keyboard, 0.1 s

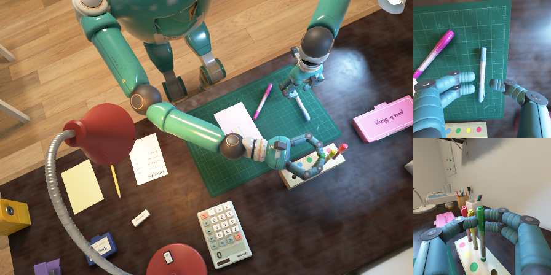R 217 731 206, 98 -2 -19, -19 2 -98, 6, tips 0 -14 129, 12 10 131, -12 10 131. L 198 820 453, 0 100 0, 95 0 31, 22, tips 0 20 129, 12 -19 130, -12 -19 131. Base. Camera 1619, -11 93 35, 99 11 0

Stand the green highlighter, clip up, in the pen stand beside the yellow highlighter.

R> f2 x6
